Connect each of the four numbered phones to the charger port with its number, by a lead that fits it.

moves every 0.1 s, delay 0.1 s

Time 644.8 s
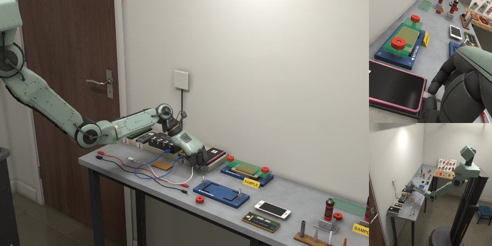C522 R516722679521596516569497427000t522542629i524568632m508554576r487551567e410669639

R503500505500500500500
hold
hold
hold
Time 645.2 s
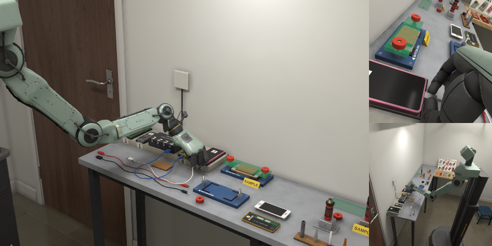C522 R516723679521597516569497427000t520543628i524568632m508554576r487551567e410668639

hold
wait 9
Rt509528483i507472478
hold
hold
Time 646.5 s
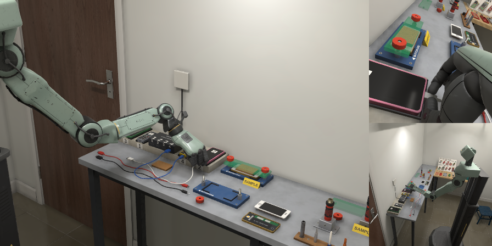C522 R516723679521597516569497427000t521542629i524568632m508554576r487551567e411668639

hold
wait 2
R501499502t506520489i505479486
R500500501t501506497i501493496
R500500501t500499500i500501500
